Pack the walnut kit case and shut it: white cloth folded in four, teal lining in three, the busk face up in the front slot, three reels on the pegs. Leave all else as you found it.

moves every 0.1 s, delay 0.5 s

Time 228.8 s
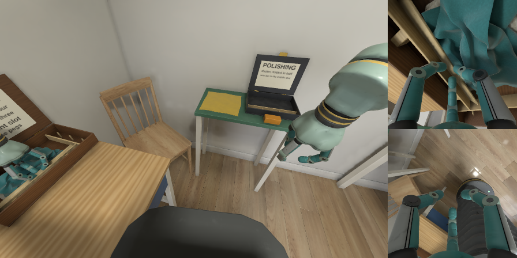C543 R569580313502599517489517402040t500472647i524514647m476514647e630530272 L345626328516599495405517528020t500511647i519489647m481489646e359554265

hold
L502497499
L502498499t500498499
hold
Lt500498499
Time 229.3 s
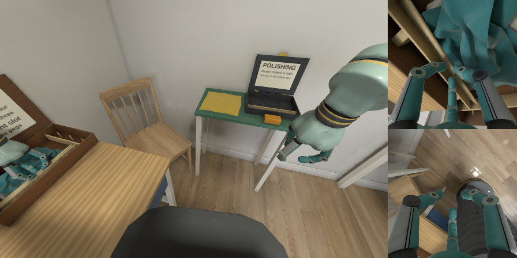C543 R569580313502599517489517402040t500472647i524514647m476514647e630530272 L345625328516599495405517528019t500510647i519489647m481489646e359554265

Lt500497499
hold
hold
Lt500499500
hold
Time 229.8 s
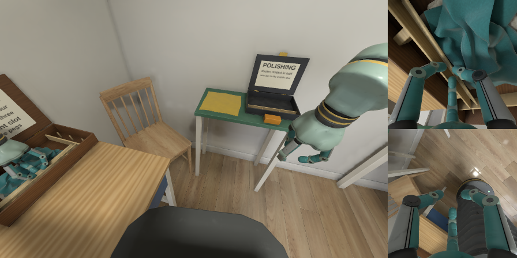C543 R569580313502599517489517402040t500472647i524514647m476514647e630530272 L345625328516599495405517528018t500508646i519489647m481489646e358554265

hold
hold
L502499500
L503499502
L503499503
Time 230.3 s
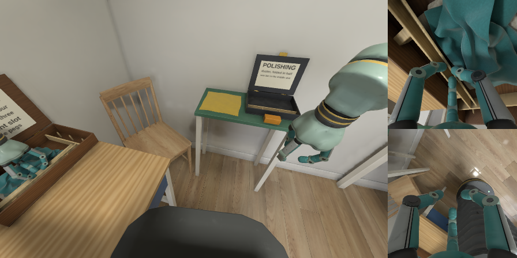C543 R568580313502599517489517402040t500472647i524514647m476514647e630530272 L345625328516599495405517528017t500506646i519489647m481489646e358553265

L503499504
L502499503t500498500
L502498503t500497499
L502498502
L502499502t500497499
Lt500497499m500501500
Lt500496499
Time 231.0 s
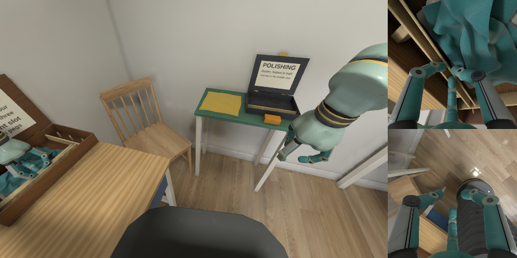C543 R568580313502599517489517402040t500472647i524514647m476514647e630530272 L346625329516599495405517528017t500506646i519489647m482489646e359553266

Li499501500
hold
hold
L501498499
L501497499
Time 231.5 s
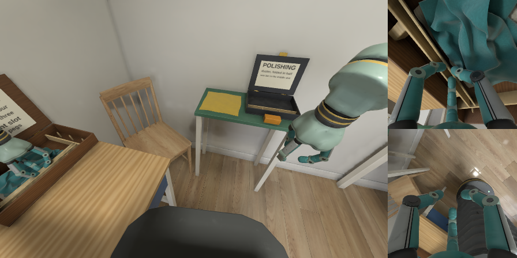C543 R568580313502598517489517402040t500472647i524514647m476514647e630530272 L346625330516599495405517528017t500505646i519488647m482488647e359553268

L500497499
L500496499
L500496498
L500495498
Lt500497499
L500497499t500497499
hold
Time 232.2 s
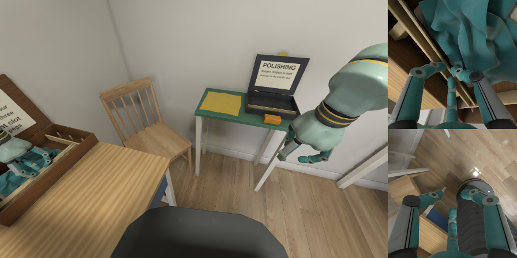C543 R568580313502599517489517402040t500472647i524514647m476514647e630530272 L346625330516599495405517528017t500504646i519488647m482488647e359553267

hold
hold
hold
L501497499500500498500t500509502i495503500m505503500
L501496498499501496500t500521502i500500499m500501500
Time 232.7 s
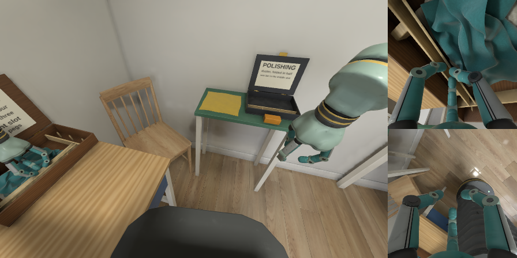C543 R568580313502599517489517402040t500472647i524514647m476514647e630530272 L346624330516599495405517528013t500500645i518489647m481489647e359553267

L500496497m499500500
L500497496m498499500
Lt500505500i502499500
hold
hold
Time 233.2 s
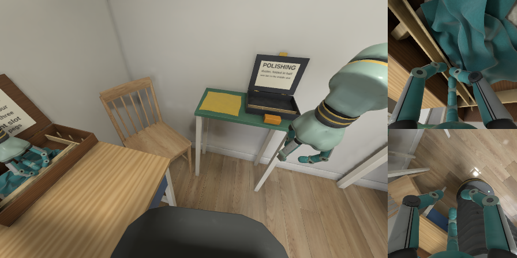C543 R568580313502598517489517402040t500472647i524514647m476514647e630530272 L346624330518598495406519528015t500508646i516490647m484491647e359553268

hold
L501499499500500499500
L501501499499500496500
L501503498498500495500
L501504499498500495500
L501504499499500496500
